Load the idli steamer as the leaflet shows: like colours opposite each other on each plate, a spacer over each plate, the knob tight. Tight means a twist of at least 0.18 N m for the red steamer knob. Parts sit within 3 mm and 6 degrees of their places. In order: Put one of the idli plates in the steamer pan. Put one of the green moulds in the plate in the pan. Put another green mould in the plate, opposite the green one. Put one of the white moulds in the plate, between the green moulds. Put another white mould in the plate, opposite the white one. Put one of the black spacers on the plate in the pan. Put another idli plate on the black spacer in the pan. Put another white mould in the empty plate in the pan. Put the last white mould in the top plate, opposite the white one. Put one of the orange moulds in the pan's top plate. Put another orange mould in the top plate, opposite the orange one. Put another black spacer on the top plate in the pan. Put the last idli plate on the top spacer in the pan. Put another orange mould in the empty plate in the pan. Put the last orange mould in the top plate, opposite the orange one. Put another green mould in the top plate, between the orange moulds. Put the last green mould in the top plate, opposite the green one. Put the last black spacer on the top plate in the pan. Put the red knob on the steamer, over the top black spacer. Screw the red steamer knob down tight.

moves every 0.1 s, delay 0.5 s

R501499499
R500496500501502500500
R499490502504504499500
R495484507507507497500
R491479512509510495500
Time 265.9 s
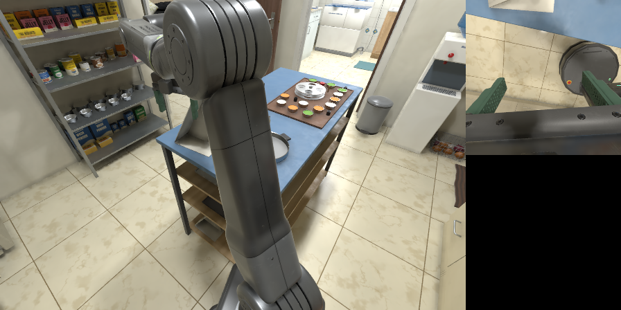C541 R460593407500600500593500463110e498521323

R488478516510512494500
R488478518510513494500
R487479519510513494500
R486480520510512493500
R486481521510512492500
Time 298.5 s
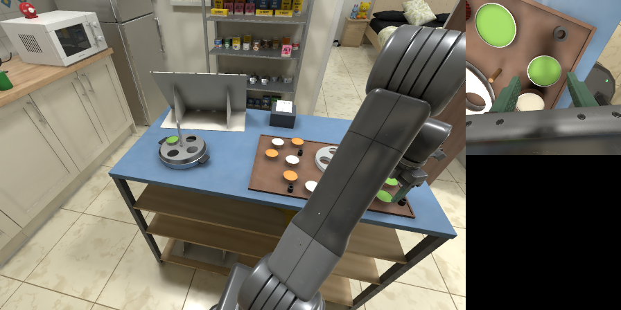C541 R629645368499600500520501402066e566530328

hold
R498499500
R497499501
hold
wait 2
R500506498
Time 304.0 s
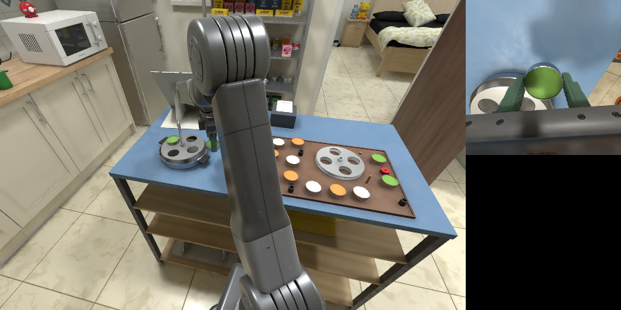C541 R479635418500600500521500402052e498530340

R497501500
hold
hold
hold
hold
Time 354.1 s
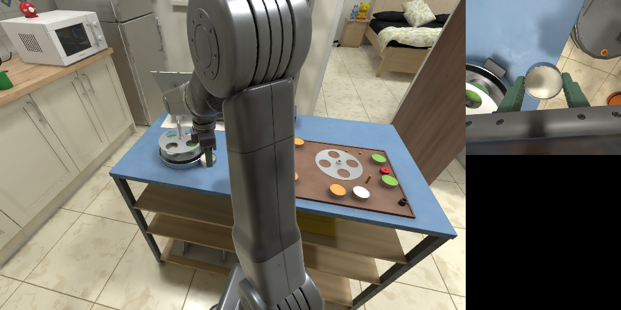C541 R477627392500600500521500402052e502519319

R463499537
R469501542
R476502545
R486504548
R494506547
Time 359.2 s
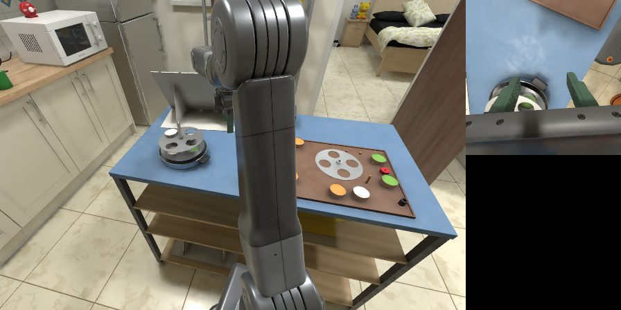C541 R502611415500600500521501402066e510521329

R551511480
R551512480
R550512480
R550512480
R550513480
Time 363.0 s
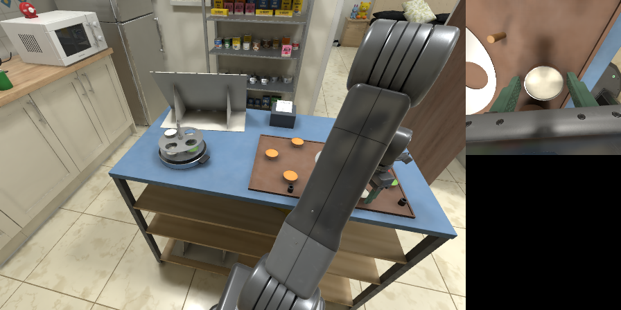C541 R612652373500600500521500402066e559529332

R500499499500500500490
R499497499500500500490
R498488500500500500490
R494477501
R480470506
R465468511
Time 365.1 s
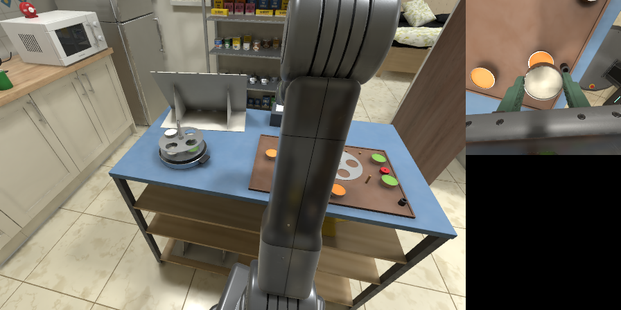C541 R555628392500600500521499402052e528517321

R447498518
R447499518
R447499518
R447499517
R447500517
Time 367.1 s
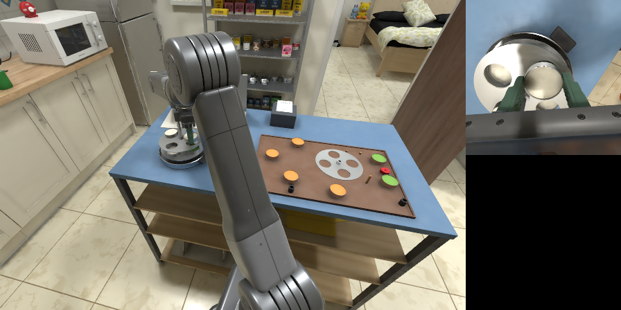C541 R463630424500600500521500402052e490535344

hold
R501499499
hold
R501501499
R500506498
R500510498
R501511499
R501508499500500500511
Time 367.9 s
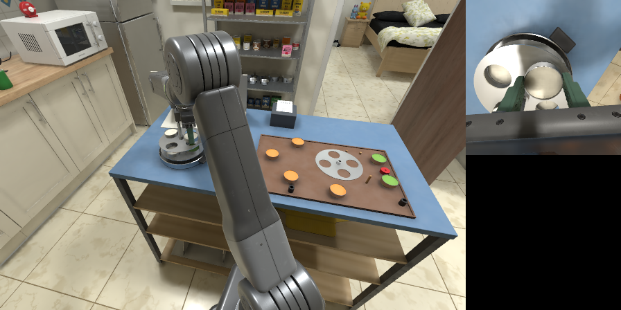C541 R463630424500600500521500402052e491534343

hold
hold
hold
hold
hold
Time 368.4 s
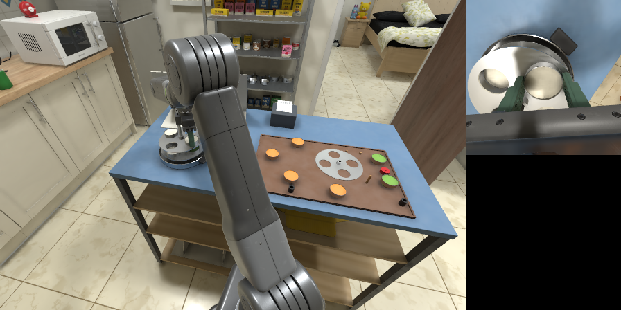C541 R463634424500600500521500402052e490535344

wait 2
R503489499
R509480499
R524476499
R540480499
R550488500
R553496500500500500503
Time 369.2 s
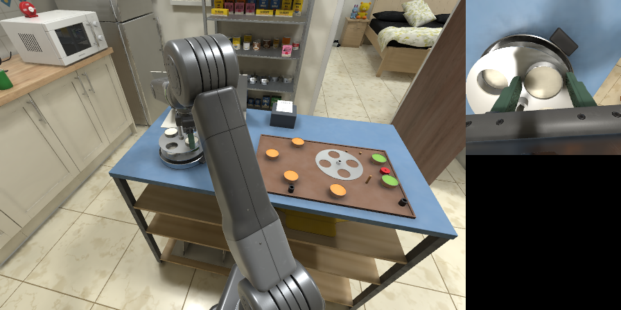C541 R463634424500600499521499402063e490536345

R553501500
R554505499
R554508499
R553510499
R552511499
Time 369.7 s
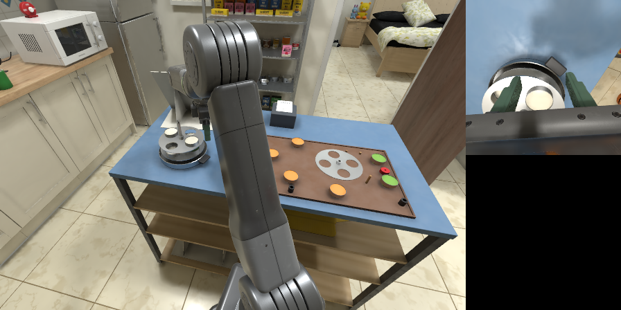C541 R484625424499600500521500402063e501529341

R552513499
R551515499
R551517499
R549518499
R545520499
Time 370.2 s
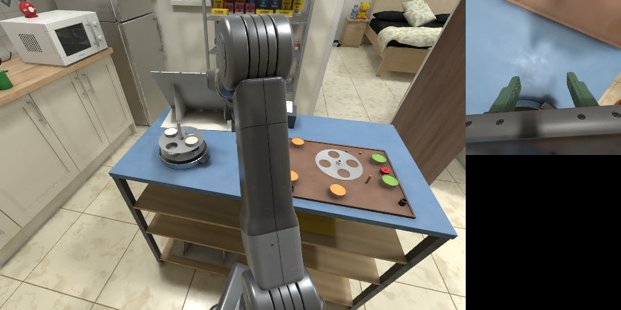C541 R512630424499600500521500402066e512528342

R533519499
R520516499
R508509499
hold
hold
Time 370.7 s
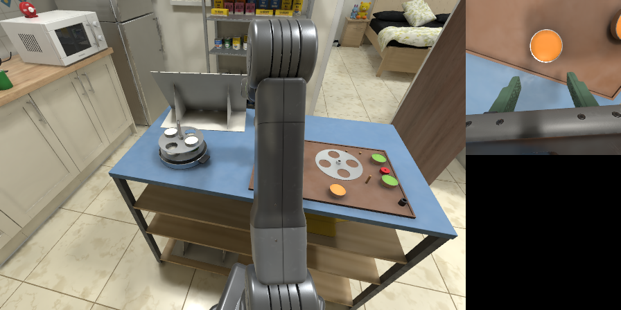C541 R536639424499600499521500402066e521530347

hold
hold
hold
hold
hold
R500507499
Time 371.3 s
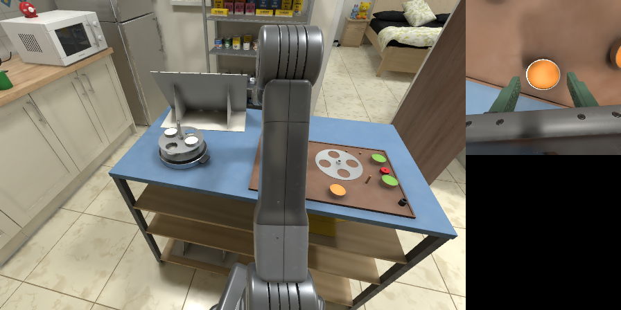C541 R544645424500600500521500402066e525533350

R500515499
R500517499
R500513499
R500506499
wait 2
R500500499501500500460
R500500499500500500460
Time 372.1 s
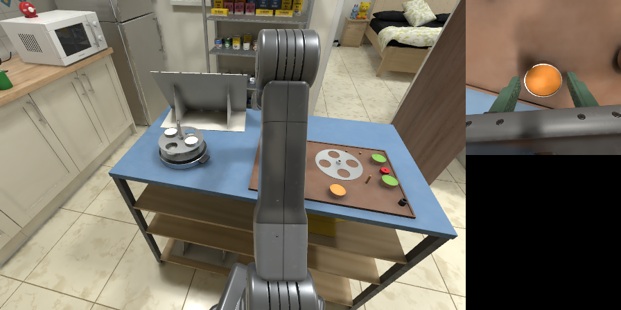C541 R544651424500600499521499402066e525535353

R500499499500500500460
R501499499500500500460
R501499499500500500490
R500499499500500500490
R498494499500500500490
R496484498
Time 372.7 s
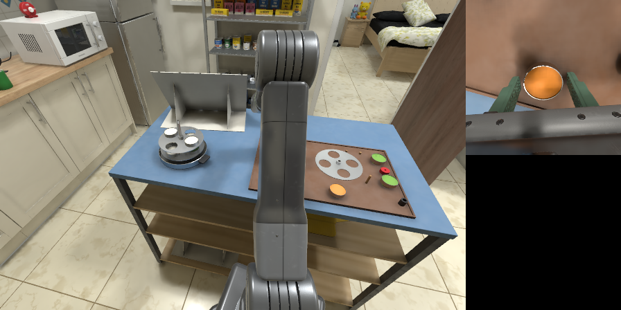C541 R544652424500600500521500402053e525535354

R487474495
R472468491
R460469488
R454474487
R452478488
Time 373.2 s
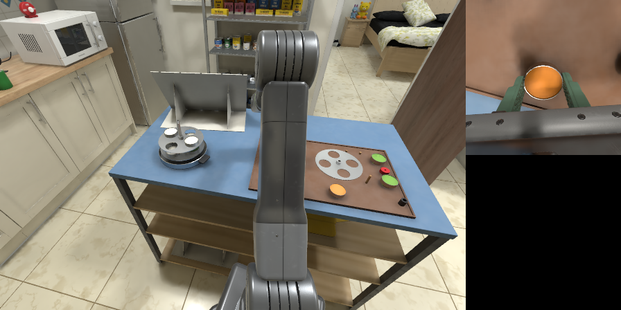C541 R543650424500600500521500402052e525534352

R451480488
R450482489
R449485489
R448486490
R448487490
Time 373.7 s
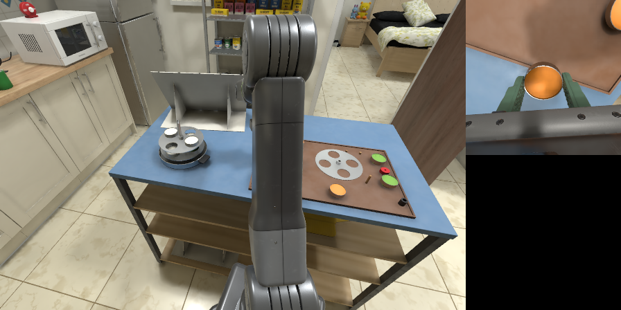C541 R525635419500600500521500402052e516526340

R447488491
R447489493
R447491495
R447492497
R447495499
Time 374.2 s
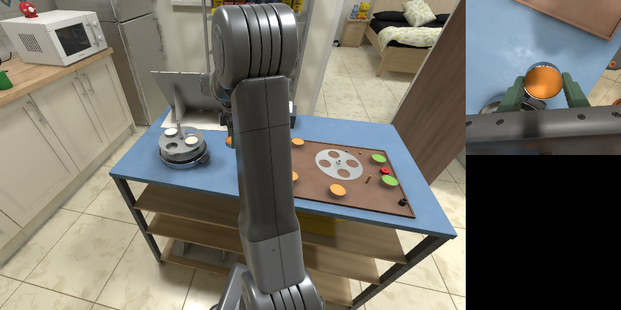C541 R500628415500600500521500402052e508524334

R447497502
R449502508
R453508515
R465514517
R481518513
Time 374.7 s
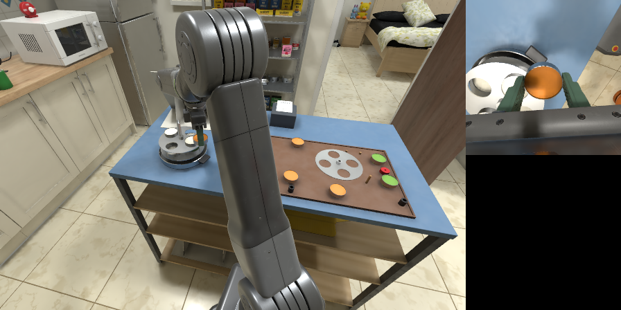C541 R471623412500600500521500402052e498525332

R494515507
hold
R501500500
hold
hold
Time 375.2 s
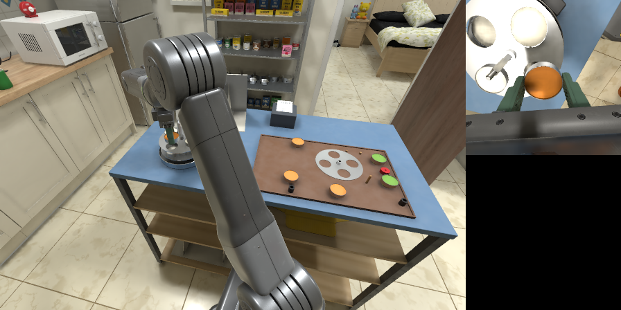C541 R446626418501600499521499402052e484535340

R501504499
R502509498
R501511499
R501510499501500500511
R501506499
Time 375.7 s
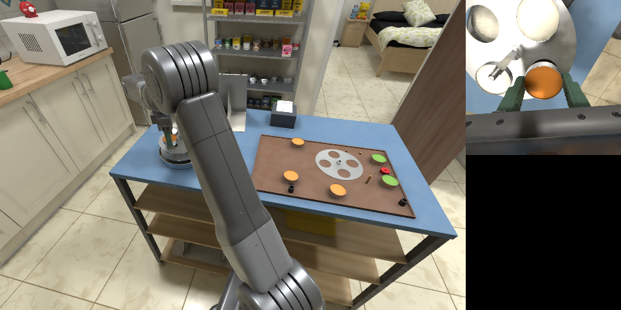C541 R444630420500600500521500402052e482537342

hold
hold
hold
hold
hold
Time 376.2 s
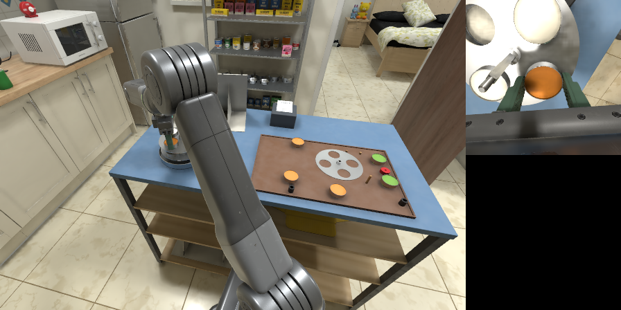C541 R444635420500600500521500402052e481539343

hold
R500488497
R503478493
R514472482500499500500
R527474473500498500500
R539481471500498500500
R547491475500498500500
R551499479499498500500
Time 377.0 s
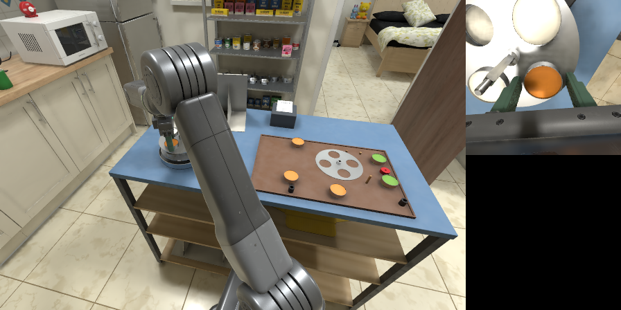C541 R444632419500600500521500402063e482537341

R552502482499498500503
R553504485500498500500
R554505486500497499500
R554507488
R554508489500498500500
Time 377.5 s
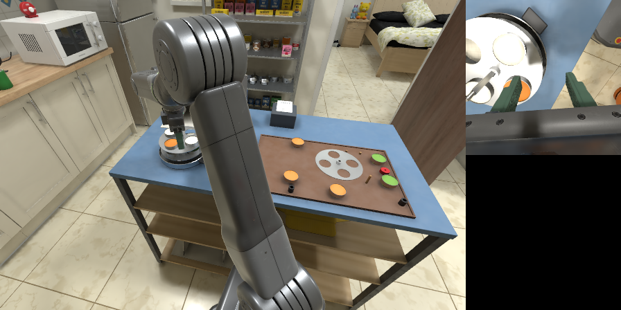C541 R459623408500600501524501403063e493526330

R554508490500498500500
R554509491500498499500
R554510492500498499500
R554511493500498499500
R554511494500498500500
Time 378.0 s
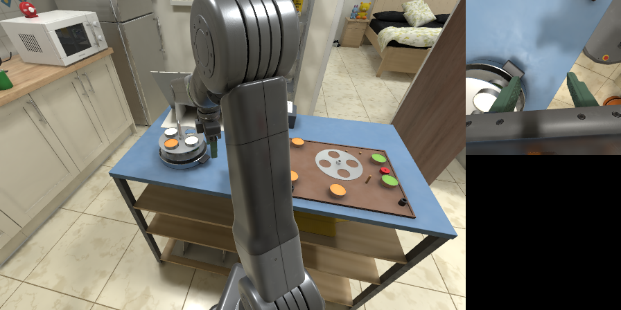C541 R488626400500600500528500404066e506519322

R554512494500498500500
R554514495500498499500
R553514496500498499500
R552516497500498499500
R549517496500498499500
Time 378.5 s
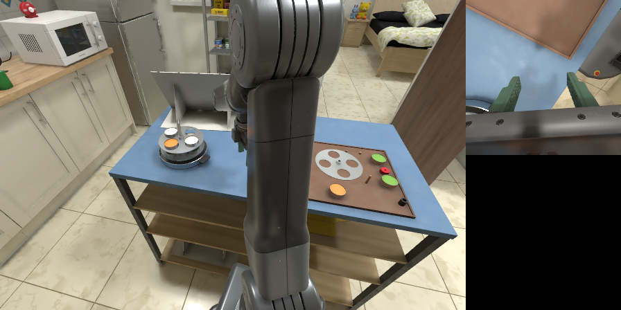C541 R517631395500600500532500405066e516517321

R537517498500498499500
R523514499
R511508499
R503502499
hold
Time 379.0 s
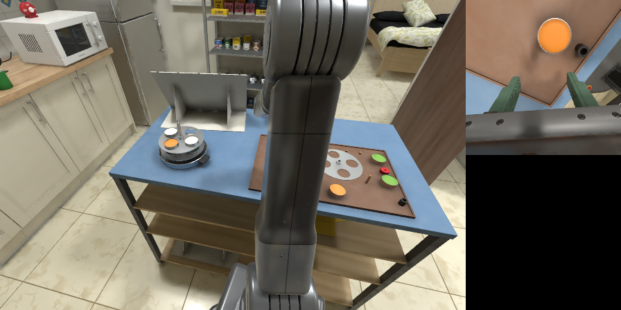C541 R545639393499600500535500406066e526519326

hold
R500507500
R500514500
R500516499
R500513499
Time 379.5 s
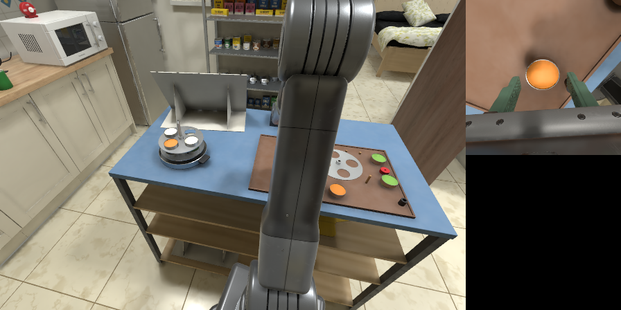C541 R557645392500600500537500407066e530522331

R500508499
hold
hold
R499499499500499500460
R500499499500499500460
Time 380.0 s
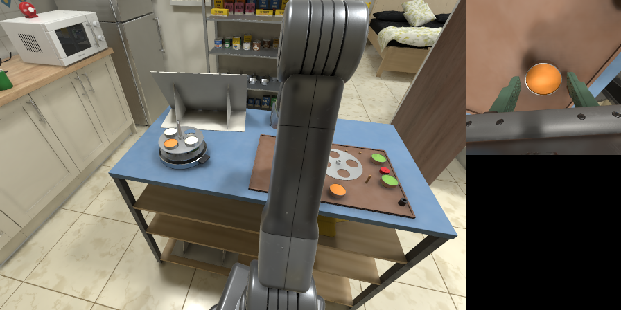C541 R557650392500600500537500407066e531523334

R500499499500500500460
hold
R500499499501500500460
R500499499501500500490
R499497499500500500490
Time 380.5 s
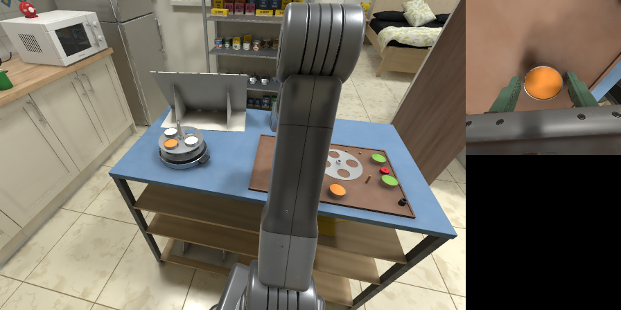C541 R556652392500600500537500407066e531524336

R497489501500501500490
R492478504500501500500
R479470510500501500500
R466469516500502500500
R458472520500502500500
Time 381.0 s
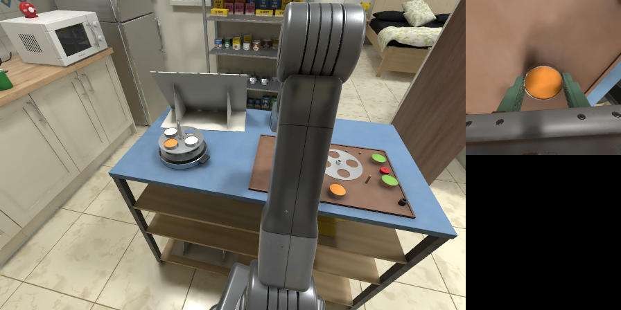C541 R557652392500600500538500407052e531524336

R454476522500502501500
R452480523500503501500
R452483524
R452485524500502500500
R451487524500503500500
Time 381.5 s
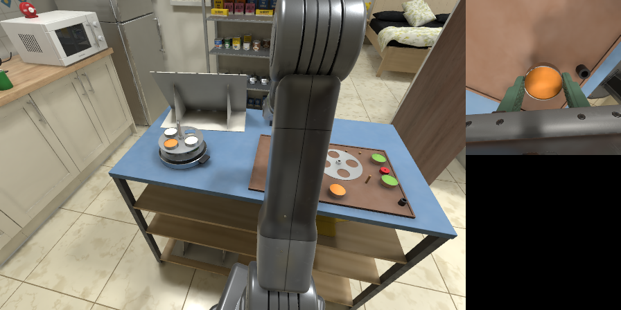C541 R548640397500600500535500406052e527521330

R451489524
R451489524501502501500
R451491524501502501500
R450492524500503501500
R450494525
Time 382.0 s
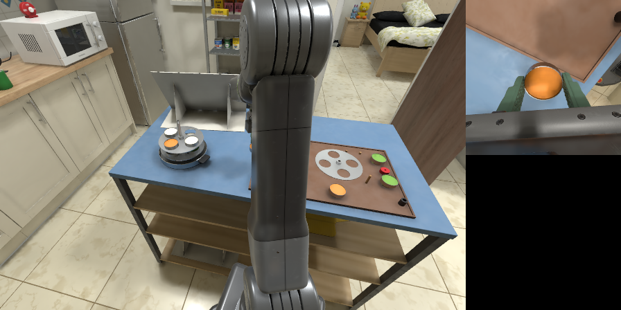C541 R520629411501600500531499405052e515523333

R451495525500502500500
R451497524501502500500
R450499524501502501500
R451503524501503501500
R455508523
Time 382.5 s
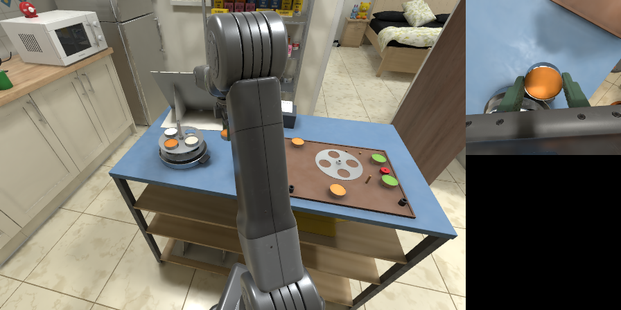C541 R493624425500600500526500404052e503530342

R467512516500502500500
R481514508
R492508503
R498502500501500501500
hold
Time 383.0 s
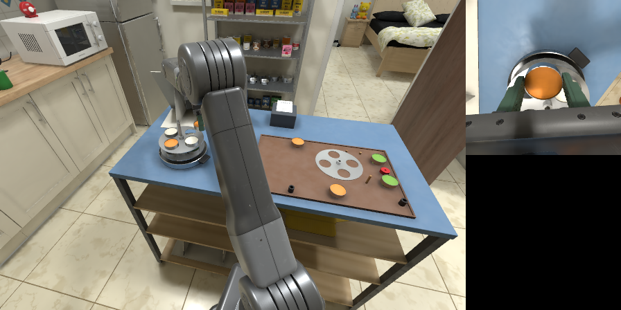C541 R469624438500600500523500403052e492540352

hold
hold
hold
R501504499
R501508499
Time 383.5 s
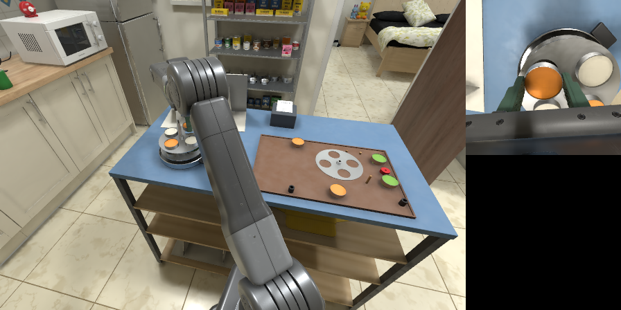C541 R459630443500600500521500402052e486548357

R501511498
R501509498500500500511
R501505499
hold
hold
hold
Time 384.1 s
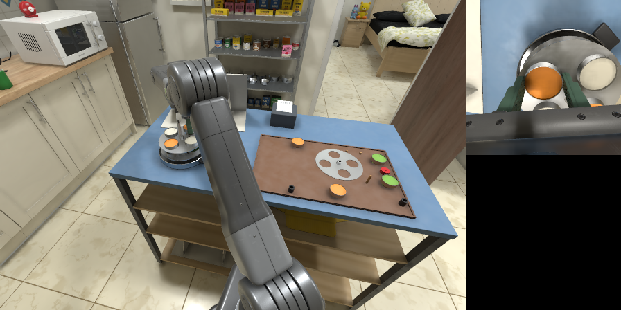C541 R459633443500600500521500402052e486548358

hold
R503489497500500501500
R508480493500500502500
R521477485499500504500
R533480477499500506500
R541486472499500507500
R543492470498500506500
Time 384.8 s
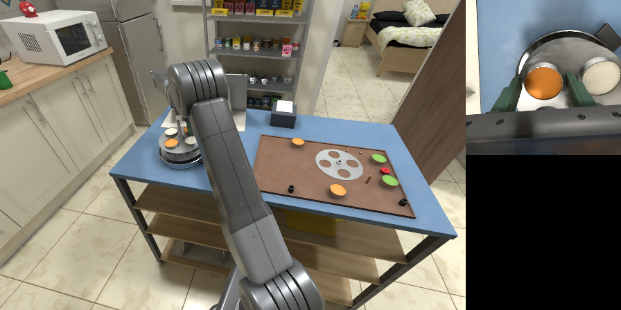C541 R459635443500600500521500402063e486549358

R543497470498500506500
R543499470498500506470
R544500470499500506500
R543502470499500506500
R543504470498500506500
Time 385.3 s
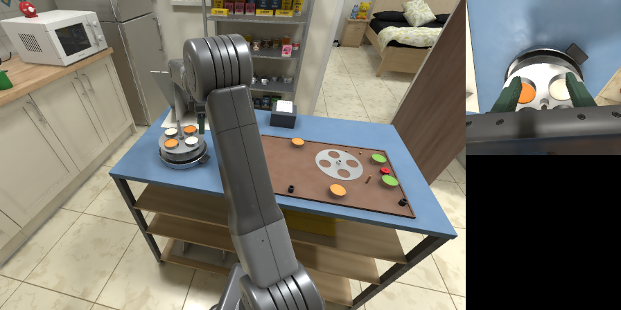C541 R476625431489599498521500402063e499534347

R543505470498500506500
R544505470498500506500
R544506470498500506500
R543508470498500506500
R542508470499500506500
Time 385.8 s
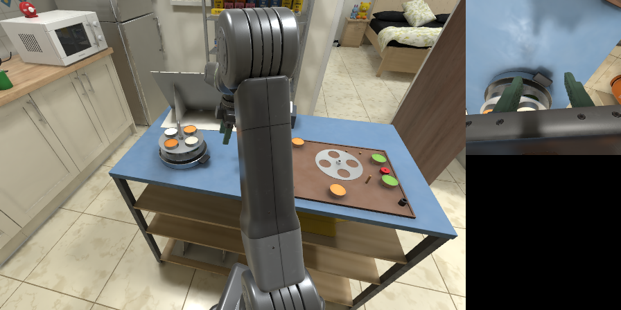C541 R497626417479598496521501402048e511526338

R542509471499500506500
R543510471498500506500
R542512471498500506500
R541513471498499506500
R540514472498499505500
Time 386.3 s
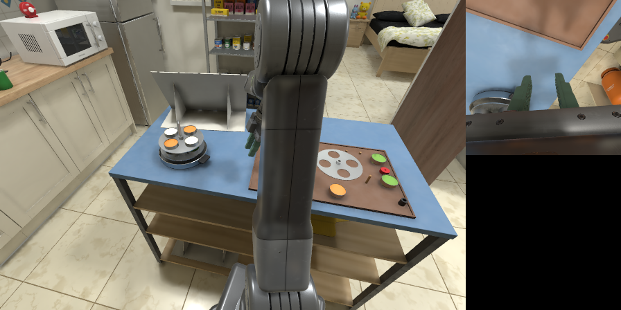C541 R520630401467594493520500402033e523521331

R538516473498500505500
R528516480499500504500
R517514488499500503500
R507508494
hold
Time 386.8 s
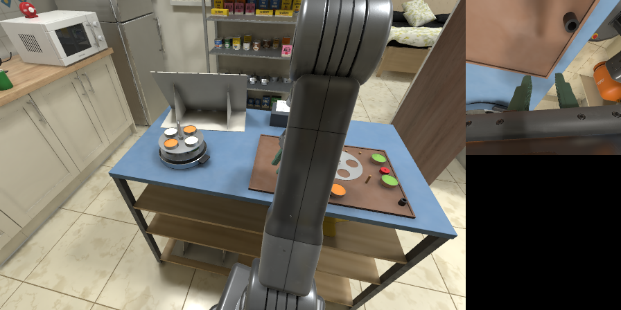C541 R544637384455589491521500402033e537522330

hold
hold
R500506499
R500512499
R500515499
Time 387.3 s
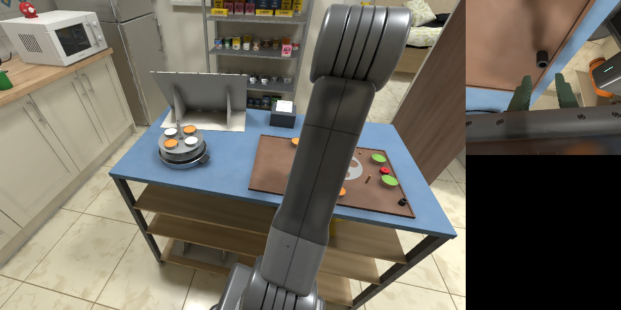C541 R553643378451586490521500402033e544524333

R500515499
R500513499
R500510499
R499505499
hold
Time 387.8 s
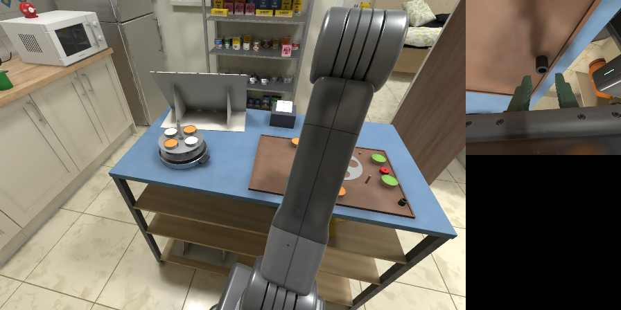C541 R553646378451586489521500402033e544525334

hold
R500500499500500500467
hold
hold
hold
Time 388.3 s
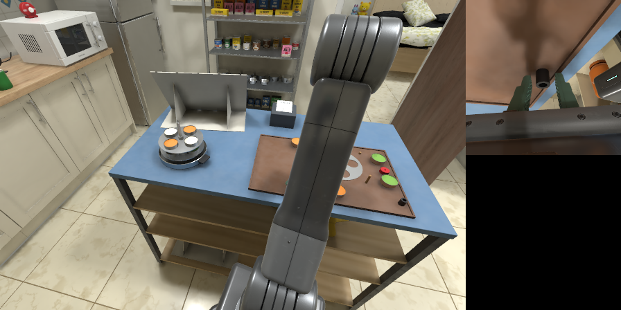C541 R553652378451586489521500402033e546528338

hold
hold
R500497500
R500491500
R497483500
R485477506
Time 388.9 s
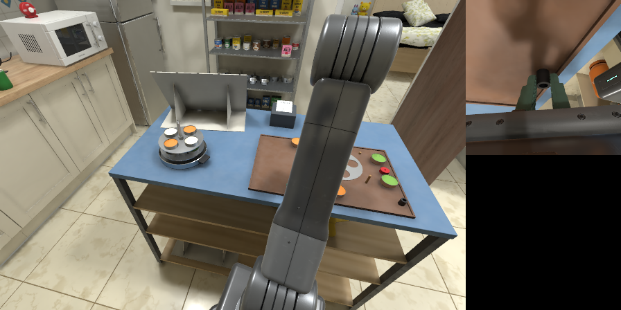C541 R553652378451586489521500402019e546528339

R472474513
R462474519
R457475521
R454477522
R453478522
R453478522
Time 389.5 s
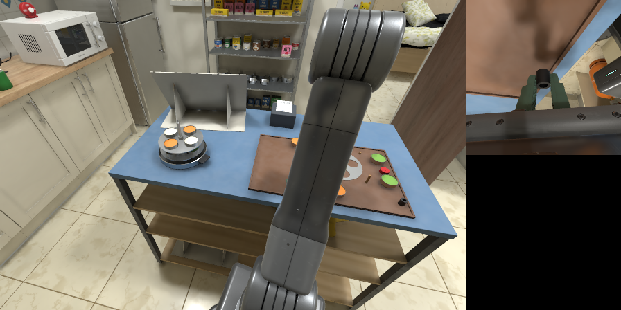C541 R549644380451587489521500402019e541524334

R453479523
R453480523
R453480523
R453481523
R453482523
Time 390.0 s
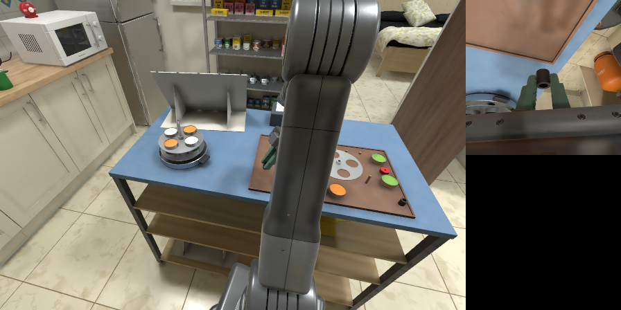C541 R528633391451587489521499402019e531521331

R453482523
R453482523
R453483523
R453484523
R452484523
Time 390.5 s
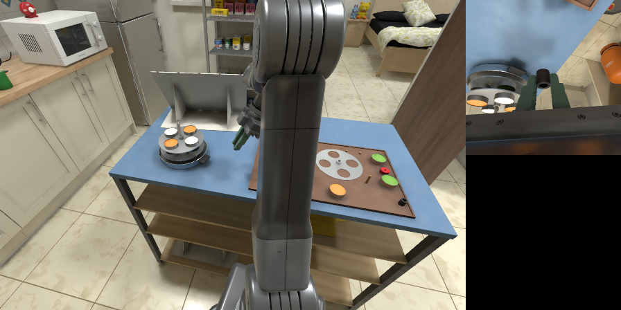C541 R503622404451587489521499402019e521522332

R452485523
R453487523
R455490522
R465496517
R477501510
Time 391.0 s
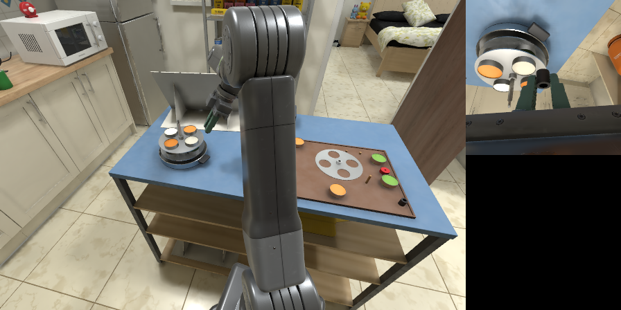C541 R475613419451587489521499402019e509527339

R489501504
hold
hold
hold
hold
